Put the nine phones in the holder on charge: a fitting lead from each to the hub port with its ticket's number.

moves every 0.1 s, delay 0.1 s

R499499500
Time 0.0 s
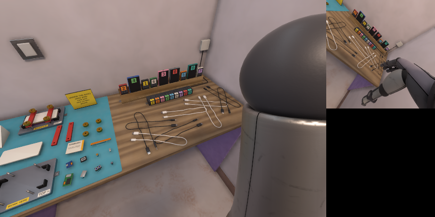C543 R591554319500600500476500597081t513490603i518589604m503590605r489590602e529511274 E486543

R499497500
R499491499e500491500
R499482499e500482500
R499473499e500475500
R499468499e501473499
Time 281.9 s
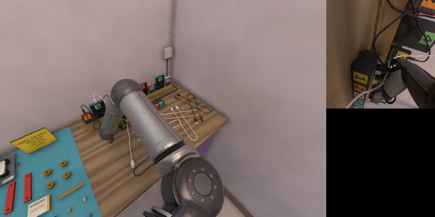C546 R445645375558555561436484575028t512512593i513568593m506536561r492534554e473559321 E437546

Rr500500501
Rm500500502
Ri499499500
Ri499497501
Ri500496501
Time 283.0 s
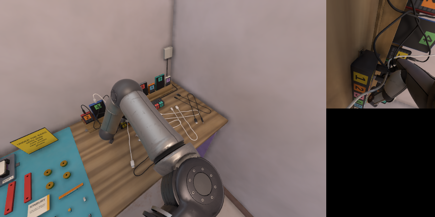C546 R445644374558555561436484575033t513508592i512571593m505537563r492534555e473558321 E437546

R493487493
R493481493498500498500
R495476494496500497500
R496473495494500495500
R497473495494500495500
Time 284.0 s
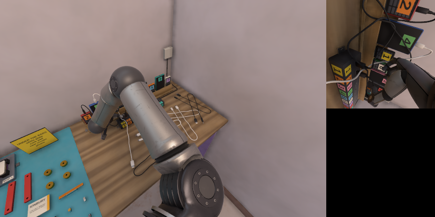C546 R442632371561555556435494576033t513508592i512571592m505537563r492534555e476548320 E437546

R507496493501496500500
R515493487502490500500
R520495486503478500500e525481506
R521499488504469499500e529484508
R518504492504463499500e531489510
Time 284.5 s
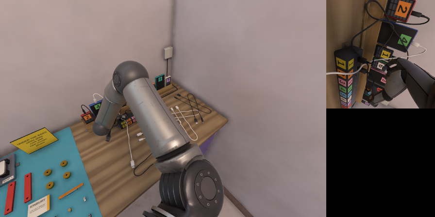C546 R446630368551554567424492564033t513508592i512571592m505537563r492534555e483542321 E437546

R515507495504461498500e530494510
R512507497503461498500e530497510
R510506497503462498500e530499510
R509504496503463498500e529499509
R508503495503463497500e527500507
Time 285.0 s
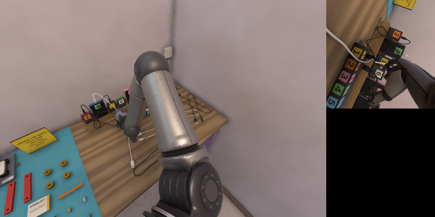C546 R450632368511549587402492517033t513508592i512571592m505537563r492534555e493540325 E437546

R507502494503463497500
R507501494502463497500
R506501494502465496500
R505501494501468496500
R504504494501474497500
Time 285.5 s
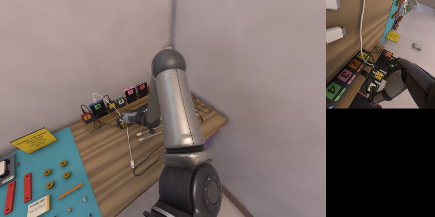C546 R452633366465546582407497462033t513508592i512571592m505537563r492534555e503540327 E437546

R503505495501480498500
R501505496500488499500
R500502497
hold
hold
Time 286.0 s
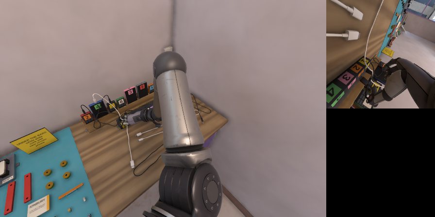C546 R452635364445547569421499438033t513508592i512571592m505537563r492534555e503542328 E437546

hold
hold
hold
R499499499
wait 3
Rt500500501i500501502
Rt501497506i500505507
Rt502491511i500511511
Rt502485510i500514509
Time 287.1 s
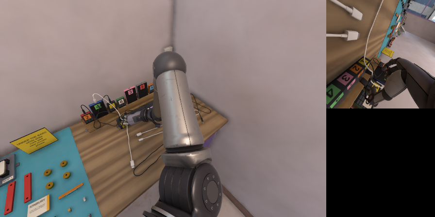C546 R452635364445547569421499438040t514504599i512578600m505537563r492534555e503542328 E437546

Rt502485505i501510504
Rt499492501i501505500
Rt498496499
hold
hold
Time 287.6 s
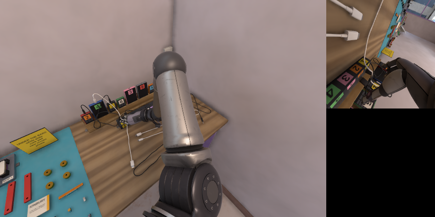C546 R452635364445547569421499438059t513490603i513586605m505537563r492534555e503542328 E437546

hold
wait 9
R498501502t500511502i500494501
R496503504t500517502i500488501
R495505505t500515501i500489500
R495505505t500511500
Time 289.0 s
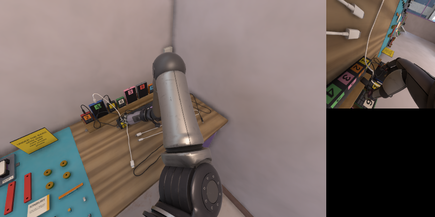C546 R451636365445547569421500438040t513504605i513575606m505537563r492534555e503543328 E437546

R496505505t500511500i500493499
R496504505t500513500i500489500
R496504505t500511500i500488500
R496504505t500501500i500497500
R496504504t501515496i502483496m500500498r500500499
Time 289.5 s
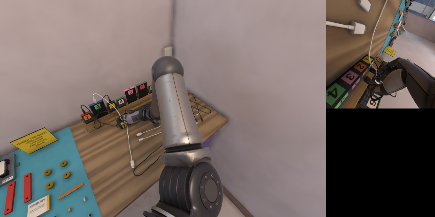C546 R450639367445547569421499438019t513518605i513563606m505537563r492534555e502546329 E437546

R496503503t500502499i500496499m500500499r500500501
R497503503t501516496i502484496m500500498r500500499
R497502503t499496501i499504501m500500501r500500501
R497502503t500509498i500492498m500500499r500500499
R498502502t499492502i498508502m500500501r500500501
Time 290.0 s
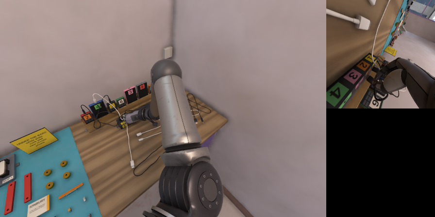C546 R448640369445547569421499438005t513527603i514552604m505537562r492534555e501548330 E437546

R499501501501500500500
Ri499507502
hold
hold
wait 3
R496500503
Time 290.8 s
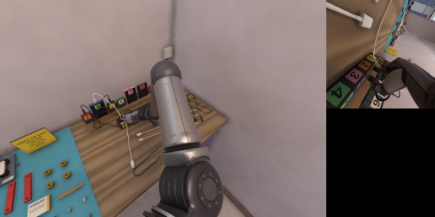C546 R448641370445547570421500438014t512521605i513558605m505537562r492534556e501549330 E437546

R493500506
R492500508
R493499507
R496499504
hold
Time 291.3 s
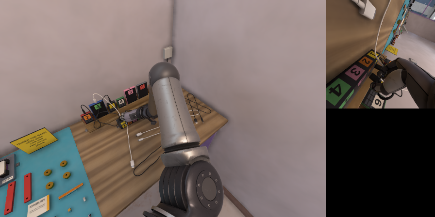C546 R445641373445547570421500438014t512521605i513558605m505537562r492534556e499551330 E437546

Re503501501
hold
Rt500506500i500495500
hold
Rt500506500i500494500
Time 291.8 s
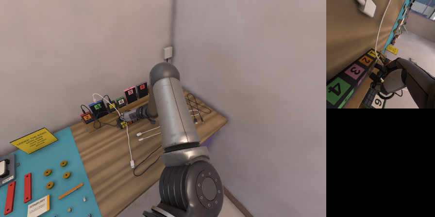C546 R445641373445546570421500438009t513525605i513555606m505537562r492534556e500551330 E437546

Rt500505500i500494500
Rt500503500i501494500
Rt501511496i502488496m500500499r500500499
Rt503523490i505477489m500500497r500500497
Rt504532483i506470482
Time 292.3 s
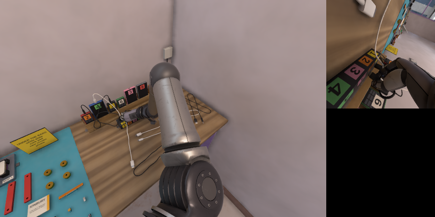C546 R445641373445546570421500438004t513527605i513551606m505537561r492534555e500551331 E437546

Rm500500497r500500497
Rt504532484i507469483m500500497
Rt504531484r500500498
Rm500500497r500500498
hold
Ri507469482m500500498r500500498
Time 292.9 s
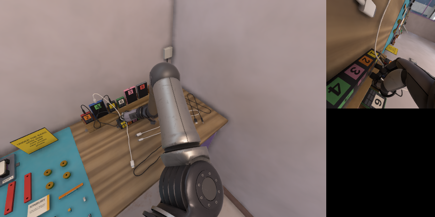C546 R445641373445547570421500438003t513529604i513551605m505537555r492534550e500551331 E437546

Rm500500498r500500498
Rt505535480i508465477r500501498
R500501499t507541473i510460470m500501498
R500502499499500500500t507542472i510459469r500501499
R500504499t507542471i510459468r500501499
R500505499499500501500t508541472
R501506499499500501500
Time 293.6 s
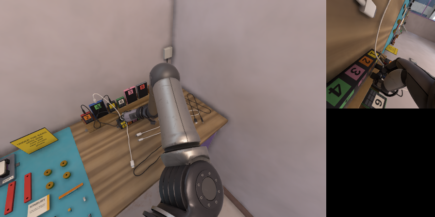C546 R445642373445547569421499438001t510532603i513553606m505538553r492535547e500552331 E437546

R501507500499500501500
R501507500498500501500t512537474i511454467r500501499
R501508501498500501500
Rt514533476
hold
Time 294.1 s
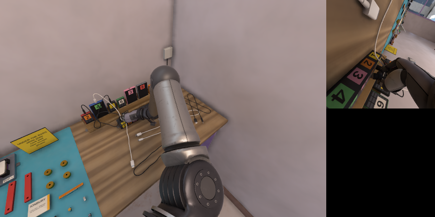C546 R445643373444546568422496438000t504538600i513557606m505538553r492536547e500554332 E437546

hold
Rt516530479i510451466
hold
hold
hold
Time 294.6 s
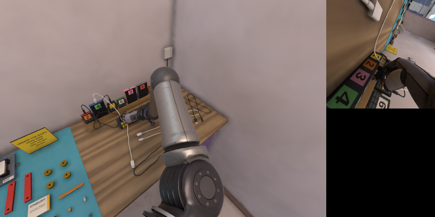C546 R445644373444547568422495438000t500543597i515556606m505538553r492537546e500555332 E437546

Rt518526482
hold
Rt517523485i507455471
R501499500501500499500t516518491i506460478
R501498500t515513495i504465483
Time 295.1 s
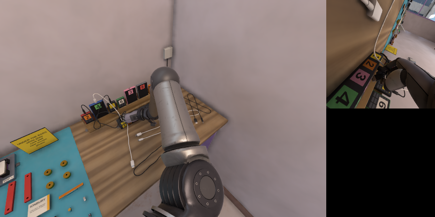C546 R445644373444547568422495438000t497544596i516550605m505538552r492537546e500555332 E437546

R499495499501500499500t518509499i502490495
R499493499502500498500t507500502i497511510
R500492499t506499502
R500492499502500498500t504485508i496519512m500497510r500497509
R500493499t504484507i497515509
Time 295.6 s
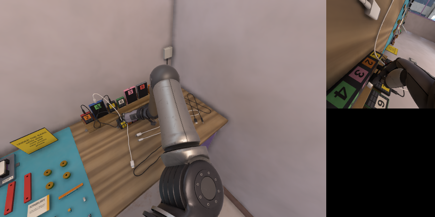C546 R445642373445547569421498438000t509549597i517527597m505539554r492536547e500552331 E437546

Rt504487506i498511506m500499507
Rt504492504i499506503
hold
Rt505495504
Rt506498503
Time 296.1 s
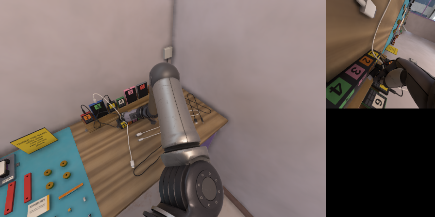C546 R445641373445547569421500438000t507542602i516533602m505537562r492533555e500551330 E437546

Rt506500502
Rt507504498i501497498m500499499r500500499
Rt508514495i502489494m500499498r500500498
Rt507517493i502486492m500500497r500500497
Rt507514494i502489494m500500497
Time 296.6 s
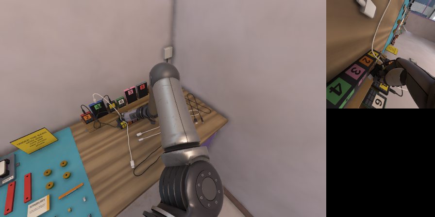C546 R445641373445547569421499438000t508544602i516532601m505538561r492534554e500551330 E437546

Ri502490494r500500498
Rt508513495m500500497r500500498
Rr500500498
Ri502492495r500500498
Rt508512495m500500498r500500498
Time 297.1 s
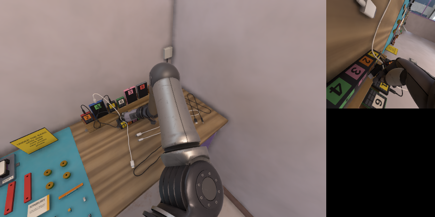C546 R445641373445547569421499438000t506544602i516530600m505540559r492534550e500551330 E437546

Rm500500498r500501498
Rm500500498
Rm500500498r500501499
Rm500500498r500501499
hold
Rr500501499
hold
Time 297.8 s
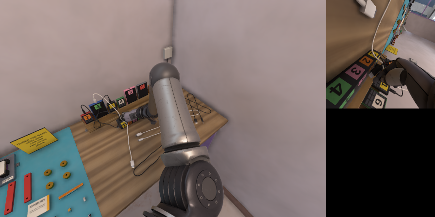C546 R445641373445547569421499438000t507545602i516530600m505541557r492535547e500551330 E437546

hold
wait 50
R500496499i501493496
R501493499t507506498i501497499m500498500r500500502
R503489498t506492502i498511504m500497503r500498505
R506487496499501500500t506491503i498511504m500498503r500498506
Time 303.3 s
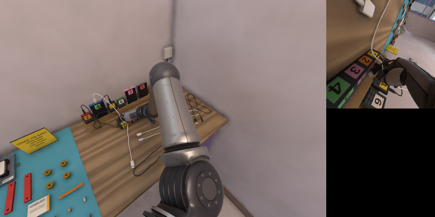C546 R446640373445547569421499438000t507544602i516533602m505540558r492536548e500549330 E437546

R507486495495505499500t506483502i497519503m500497504r500499505
R507487494490510499500t506479502i497524503r500500504
R504489494481518498500m500499502
R501492494473525496500
R498493495468530495500
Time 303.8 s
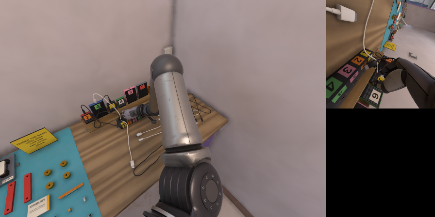C546 R448635371456559568413492451010t512523604i513555605m505537562r492534555e501541327 E437546

R496495496466532493500e498479488
R496495496466533492500e500482490
R496495497467533490500
R497495497470531489500
R497496498473529488500
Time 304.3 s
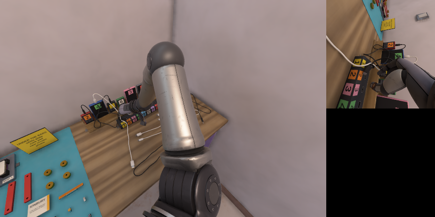C546 R448635370490589545401490498014t513521604i513558605m505537563r492534555e501534323 E437546

R498497499477528487500
R499497500480527487500
R496499500485522489500
R492502500489516491500
R493503499
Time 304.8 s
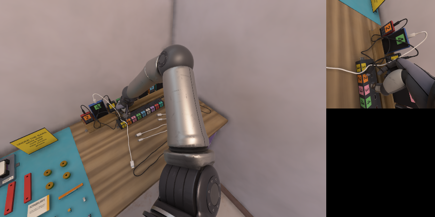C546 R448634368519598510409514538014t513521604i513558605m505537563r492534555e506537326 E437546

hold
hold
R500499499500500500500
hold
hold
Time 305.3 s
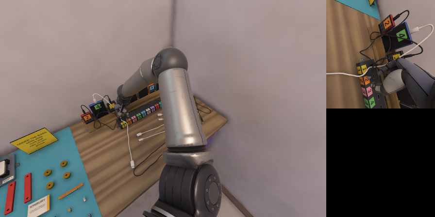C546 R446635368524597503413520544014t513521604i513558605m505537563r492534555e504539326 E437546

R500501500499516507500t500498500i500501500
R501504500498531514500
R501505499498540518500
R501505499498541519500
R501504500498539518500
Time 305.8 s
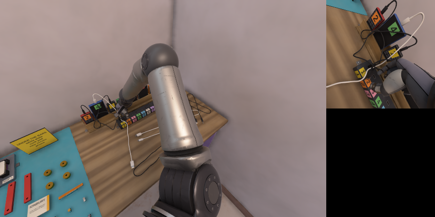C546 R446637368508600495431509571016t513519604i513558605m505537563r492534555e489533319 E437546

R502504501498536517500
R502503500499531515500
R502503499499525512500
R501502498499516507500
hold
